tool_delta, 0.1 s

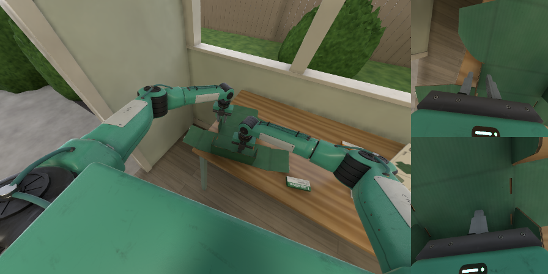R 196 670 421, 0 100 0, 94 0 -34, 0. L 102 627 619, 0 100 0, 94 0 -35, 31. Base. Camera 685, 0 79 61, 100 0 0

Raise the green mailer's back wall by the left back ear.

R499500506500500500500 L501500500 B500500500
